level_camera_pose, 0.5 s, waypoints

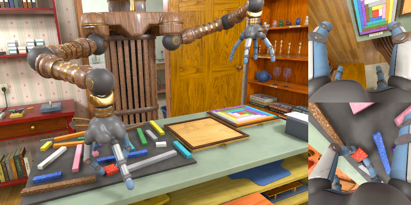R -161 391 626, 0 100 0, 82 0 57, 38, tips 0 -29 178, 140 0 163, 0 29 179, -140 0 163. L 533 121 1233, 0 100 0, -59 0 -81, 195, tips 0 110 179, 110 0 179, 0 -110 179, -110 0 179. Camera 418, -1 27 96, 100 4 0
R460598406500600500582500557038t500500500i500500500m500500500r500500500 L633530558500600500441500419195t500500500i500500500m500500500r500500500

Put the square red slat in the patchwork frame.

R460591406500600500583500556023t500503499i501500499m500496499r499500499
